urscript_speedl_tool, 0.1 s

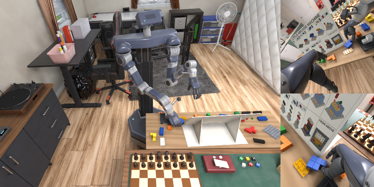R 240 987 811, 24 93 29, 41 17 -90, 19, tips 15 23 125, 15 70 125, 6 43 75, -10 41 66, -21 39 60. L 379 859 1009, 0 100 0, -23 0 97, 96, tips 15 12 123, 21 -106 124, 4 -106 125, -13 -107 122, -28 -104 102. Base. Camera 1021, -3 64 77, 100 5 0

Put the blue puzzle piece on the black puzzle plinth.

speedl(in_tool([-0.015, -0.002, 0.032, 0.00, 0.00, 0.00]), a=5) # right
rq_move(206) # right
set_thumb([0.000, 0.000, 0.000]) # right
set_index([0.000, 0.000, 0.000]) # right
set_middle([0.000, 0.000, 0.000]) # right
set_ring([0.000, 0.000, 0.000]) # right
set_little([0.000, 0.000, 0.000]) # right
speedl(in_tool([0.000, 0.000, 0.000, 0.00, 0.00, 0.00]), a=5) # left
rq_move(0) # left
set_thumb([0.000, 0.000, 0.000]) # left
set_index([0.000, 0.000, 0.000]) # left
set_middle([0.000, 0.000, 0.000]) # left
set_ring([0.000, 0.000, 0.000]) # left
set_little([0.000, 0.000, 0.000]) # left
set_base([0.000, 0.000, 0.00])
